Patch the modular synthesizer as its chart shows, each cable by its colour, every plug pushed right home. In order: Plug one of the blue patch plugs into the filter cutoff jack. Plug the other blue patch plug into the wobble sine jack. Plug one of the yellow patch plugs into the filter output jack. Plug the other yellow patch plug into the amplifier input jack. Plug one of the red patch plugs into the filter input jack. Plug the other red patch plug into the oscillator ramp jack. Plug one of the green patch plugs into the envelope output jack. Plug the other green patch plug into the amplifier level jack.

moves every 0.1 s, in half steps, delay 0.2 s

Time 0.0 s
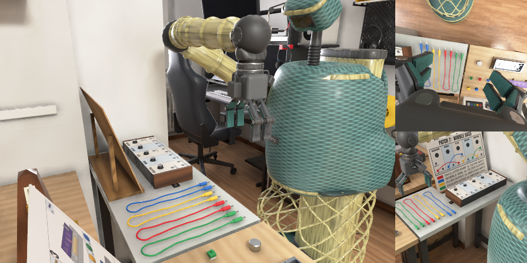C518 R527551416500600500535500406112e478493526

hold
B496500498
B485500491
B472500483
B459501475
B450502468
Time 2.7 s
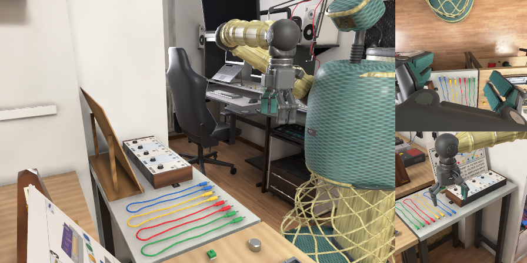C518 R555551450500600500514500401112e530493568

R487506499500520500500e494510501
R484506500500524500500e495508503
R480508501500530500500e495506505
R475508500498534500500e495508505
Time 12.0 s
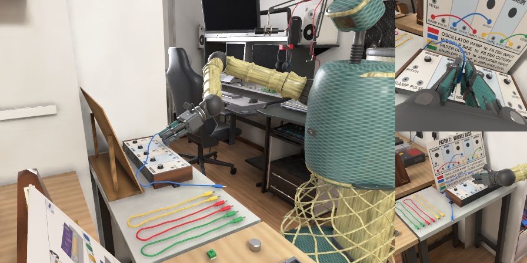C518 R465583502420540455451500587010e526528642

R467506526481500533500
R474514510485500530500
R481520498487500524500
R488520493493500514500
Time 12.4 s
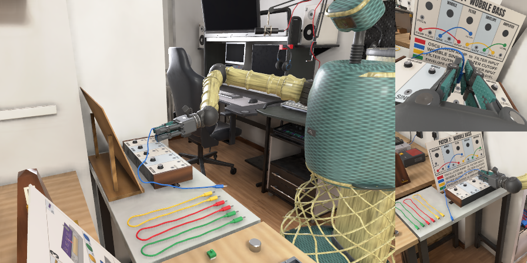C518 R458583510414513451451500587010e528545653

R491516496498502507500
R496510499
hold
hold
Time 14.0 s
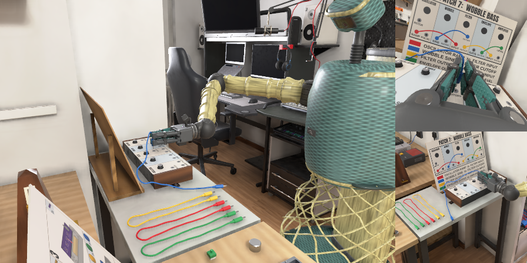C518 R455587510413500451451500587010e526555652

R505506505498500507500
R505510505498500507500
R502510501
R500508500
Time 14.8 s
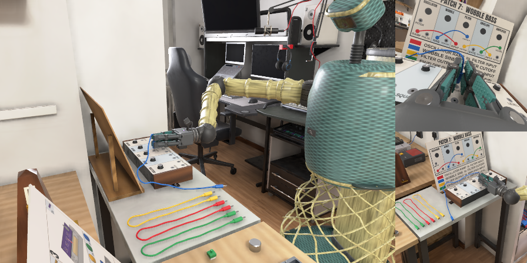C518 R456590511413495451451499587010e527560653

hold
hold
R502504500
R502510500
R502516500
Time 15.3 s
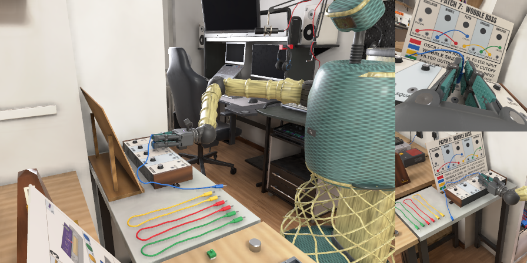C518 R456591511413495451451499587010e527560653

R502520500
R500520500
R500522500
R500522500
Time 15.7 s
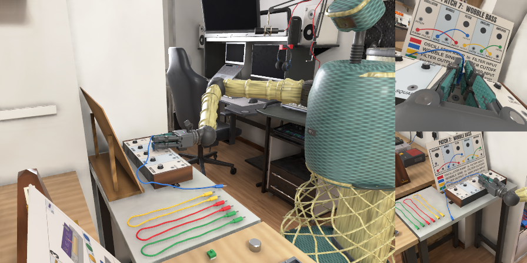C518 R456592511413493452452499587010e527562652

hold
R500514498
R500506498
hold
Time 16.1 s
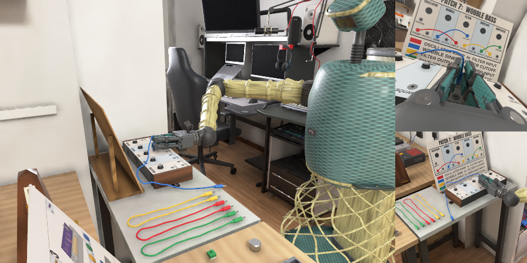C518 R456592511413492452451498587010e527563652

hold
R500504498501498496500
R500506498502498493500
R500510498502500493500
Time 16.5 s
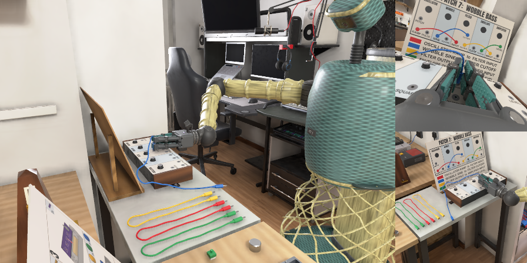C518 R456592511413494452452499587010e527562652

R500514498503500495500
R500518500
R500522500501500496500
hold
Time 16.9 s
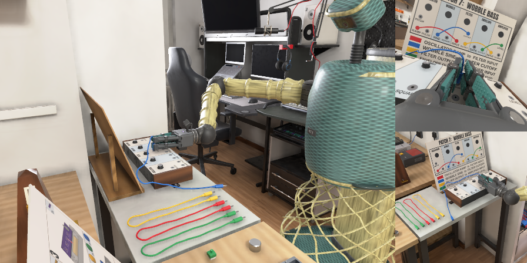C518 R456592511413497451451499587010e527560652

hold
R500506500
R500498500
R500496500
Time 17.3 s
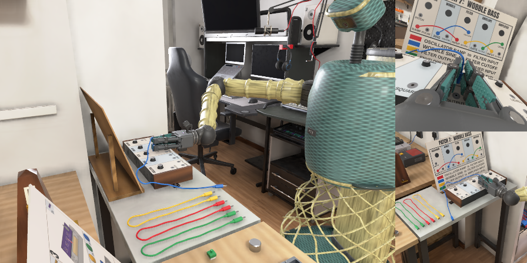C518 R456593511413497451451499587010e527561652

hold
R502496500
hold
R502496500500500500510
R502496500500500500509
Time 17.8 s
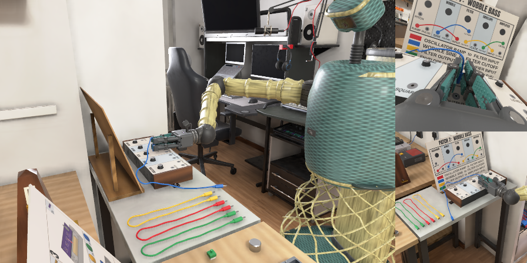C518 R455593511413499451451499587010e527560653

hold
hold
hold
hold
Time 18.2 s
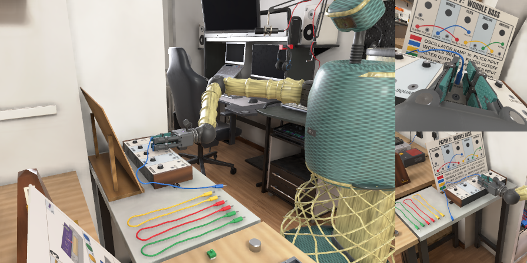C518 R456593511413499451451499587019e527559653

R509500504
R523498511
R541494523
R554490528500500500507
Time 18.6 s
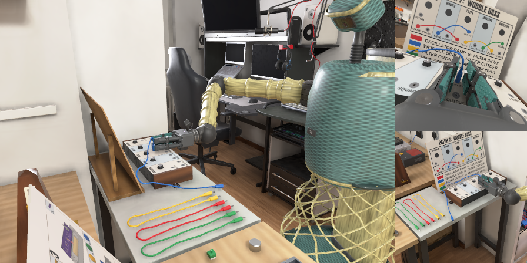C518 R457593512413499451451499587019e527559653

R565488522501500496500
R566484509504502491500
R564476485506504484500
R560474459508506475500
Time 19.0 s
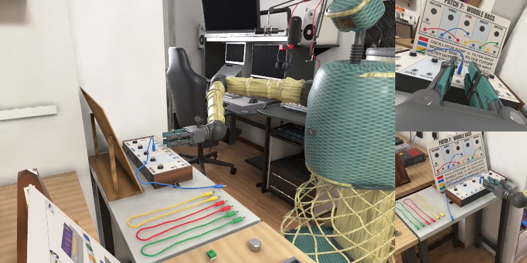C518 R469591517413502451451500587026e531558660

R552478442511506469500
R542484434512506466500
R535490432512506466500
R531494433512508466500
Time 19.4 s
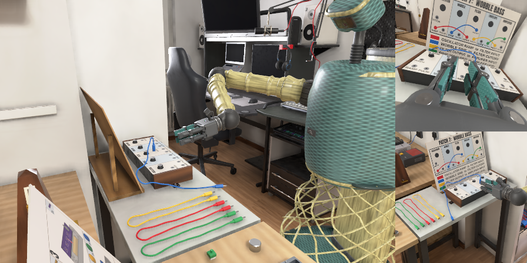C518 R481586508413521455455503589026e528547653

R531494433512508464500
R533494432512506464500
R532494435511506467500
R532496435511506467500
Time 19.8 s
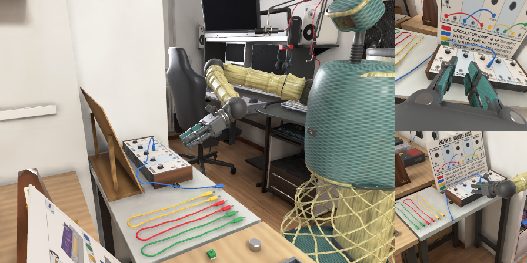C518 R489585494420547463461506592026e521535634

R532494435512506464500e484474417
R532494435512506464500
R532496437511506467500
R532496435511506467500
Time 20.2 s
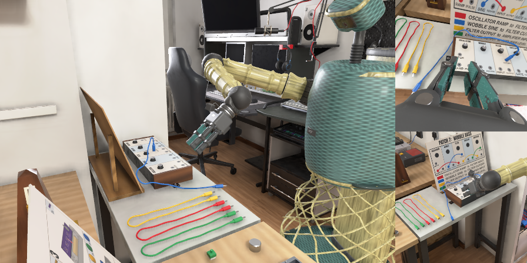C518 R496584479433569471467507594026e517527616

R532496437512506466500
R529500442512508466500
R524510455511508467500
R519522467510506465500
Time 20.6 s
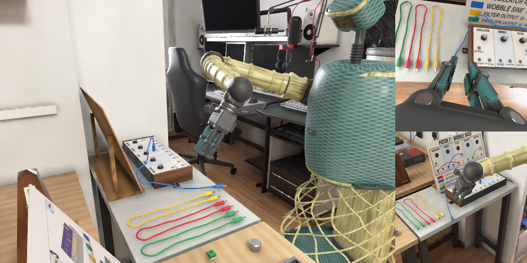C518 R502583467450584480472506596026e515523598

R515530476510506465500e490540457
R513536478511506467500
R512536481511506467500
R512536481511506469500
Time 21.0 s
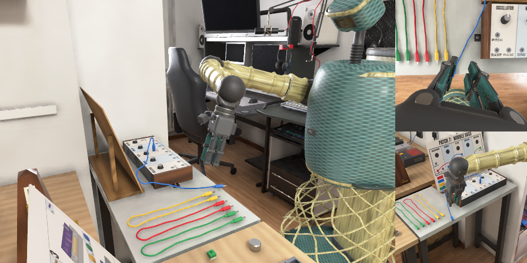C518 R507588459476597491480504598026e514528585

R511540485508506473500
R508540490506504480500
R503532495504502489500
R501522498
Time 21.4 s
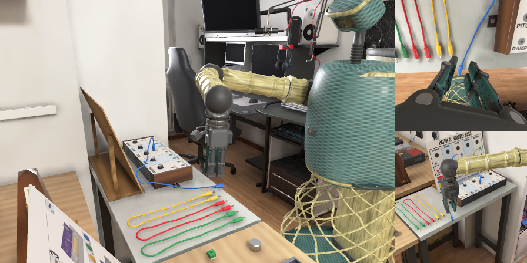C518 R509596455495600498484501599026e512536577

R502512500
hold
hold
hold
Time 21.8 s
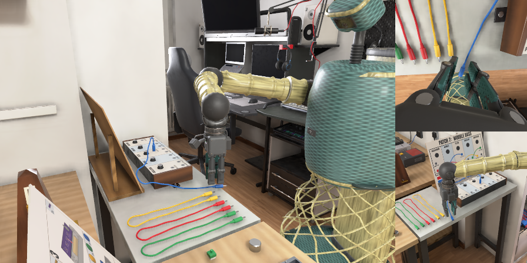C518 R510601454500600500485500599026e512540575

hold
R499512504500500500494
R498524507
R498530507500502500500
R499530506
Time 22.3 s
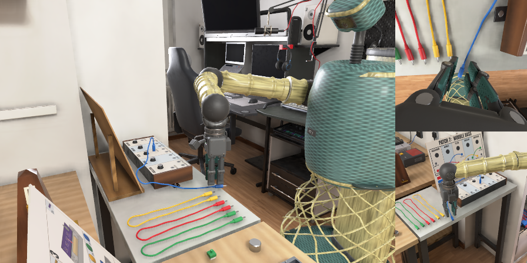C518 R509603455500600500485500599021e512540575

R501524504
R500514500e498514500
R500506500
hold
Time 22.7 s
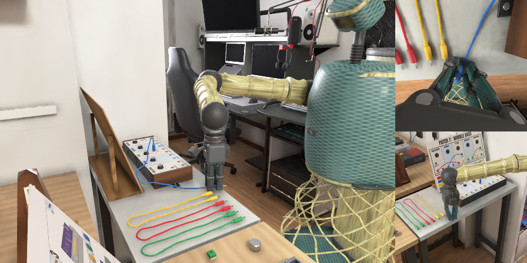C518 R509609456500600500486500599020e511543576

hold
R502502500500500500490
R502502500500500500490
R502504500500500500490
R500502500500500500489
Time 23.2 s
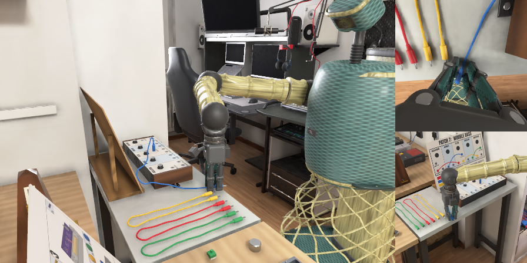C518 R509609456500600500486500599017e511544577

hold
hold
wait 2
R500490500
R500478500
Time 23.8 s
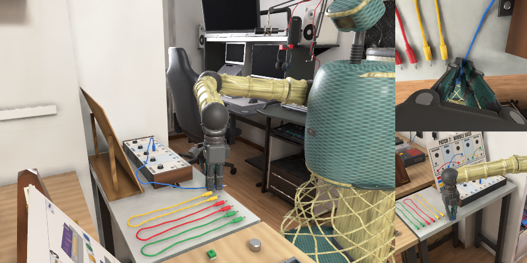C518 R509609456500600500486500599010e511544577

R497460503499498506500
R492450508497498513500
R489450515493496522500
R484458520490494527500
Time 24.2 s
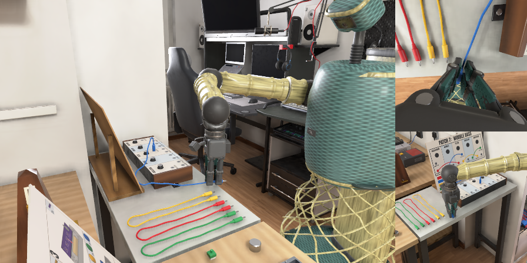C518 R509603457497600499485500599010e512541577

R481462523489494531500e505466546
R481462523489494533500e506468544
R483462523489494533500
R481466525489494533500
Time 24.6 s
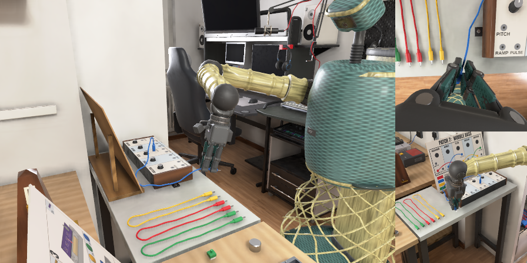C518 R505594461476597491480504598010e513533585

R479472526489494533500
R476480530489494533500
R475486533489494531500
R475492535489494531500
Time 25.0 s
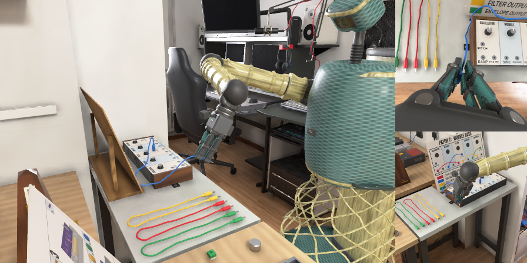C518 R501587467453586482474507596010e514526595

R474496537489494533500
R473496535489494533500
R474494537491494531500e504518552
R473494535491494531500
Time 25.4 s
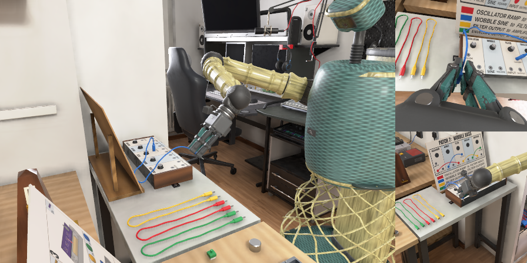C518 R495585474435570472468508594010e516524607

R473496535489494533500
R475496535489494533500
R474496537489494533500
R474494537489494531500
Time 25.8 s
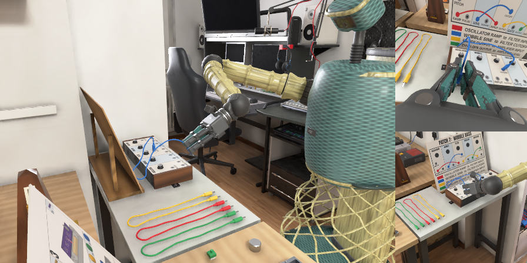C518 R489584482421550464462506592010e517528618

R474496537489494533500
R475498533489494533500
R475500524489494533500
R477504516489494531500
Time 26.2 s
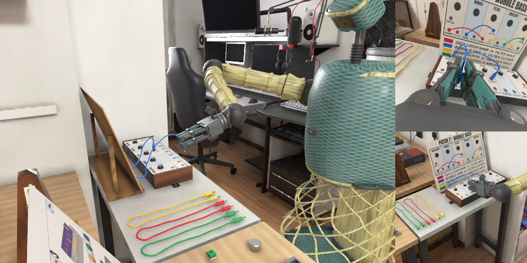C518 R484583489414530458457504590010e519535629

R480514503490494529500
R483520496493496522500
R488520493495498514500
R493516496
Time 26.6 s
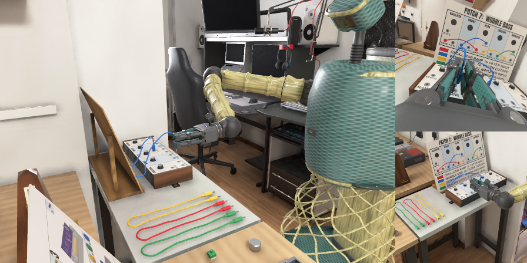C518 R478584493412505452452500588010e519545635

R498508499500500502500
R500502498
R500500498
hold
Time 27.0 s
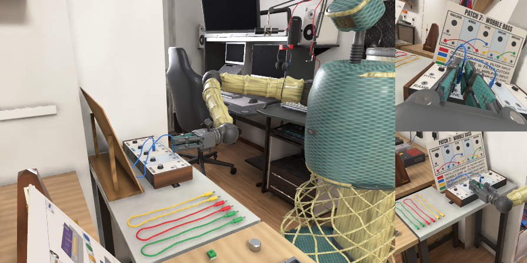C518 R477587492412500452452500588010e519550634

hold
R500502500
R500504500
R500506502
R500508502
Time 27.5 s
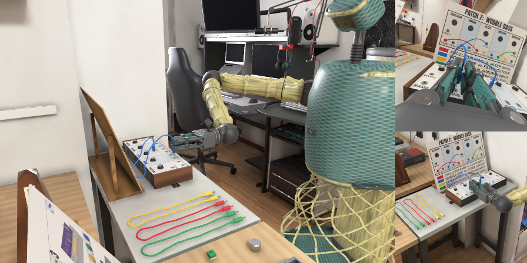C518 R477587492412500452452500588010e518550634

R502510500
R500510500
R500508500
R500506500
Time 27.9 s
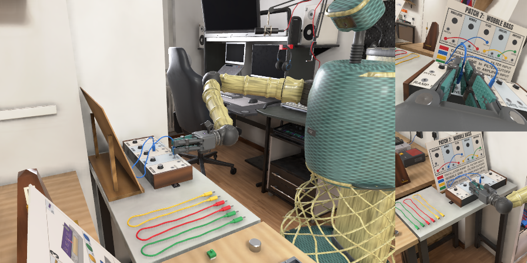C518 R477589492412500452452500588010e518551634

hold
hold
hold
R502508500
R502512500
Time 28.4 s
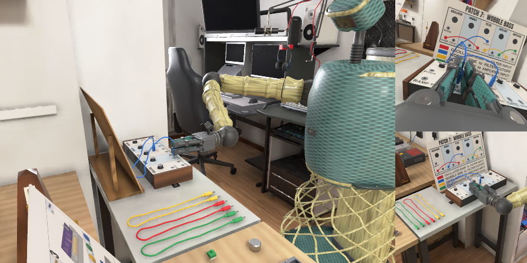C518 R477590492412500452452500588010e518552634

R500518498
R500518500
R500520500
R500522498
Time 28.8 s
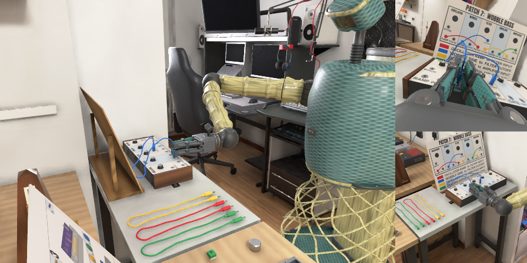C518 R477592492412499452452499588010e518553634

hold
hold
R500506498
R500500498
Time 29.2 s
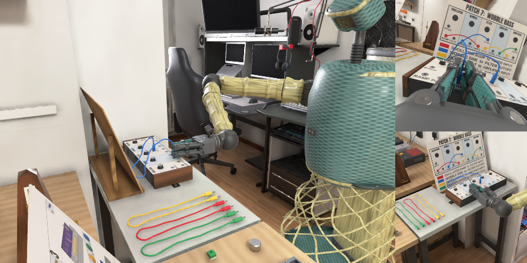C518 R477593492412499452452500588010e518555633

R500498498
hold
hold
hold
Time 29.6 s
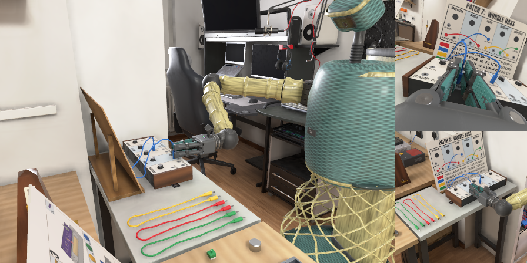C518 R477593492412500452452500588010e518554634

R502498500500500500510
R502498500500500500509
hold
hold
hold
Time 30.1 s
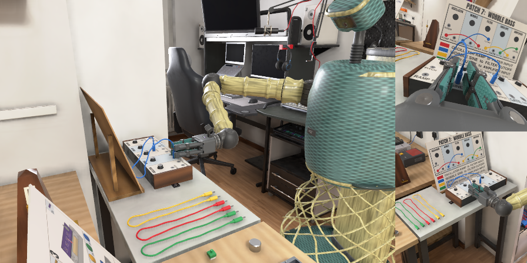C518 R477593492412500452452499588019e518554634

hold
R509498504
R520494507500500500507
R537486508501500496500
R550480502504500491500
R554476485510500483500
